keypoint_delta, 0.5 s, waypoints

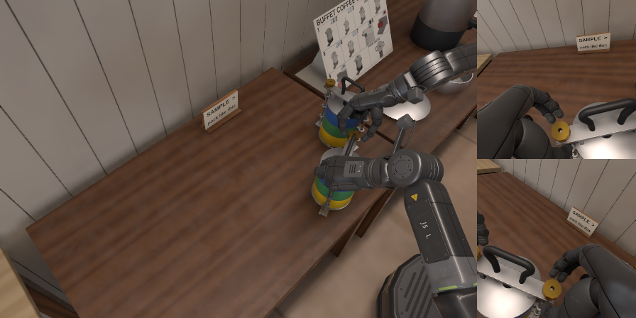R 295 691 584, -14 94 -30, -89 1 45, 38, tips 15 20 124, 23 73 126, 6 74 126, -10 40 63, -22 39 57. L 230 691 452, 10 94 33, 96 -1 -26, 39, tips 15 -20 125, 24 -74 126, 7 -74 125, -10 -40 65, -21 -39 57. Base. Camera 883, -1 81 59, 100 1 0

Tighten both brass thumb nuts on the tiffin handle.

R468501504563499536556499452t500500500i500500500m500500500r500500503l501500502 L532500504438500539440500448t500501500i500500500m500500500r500500501l500500503 B500500500
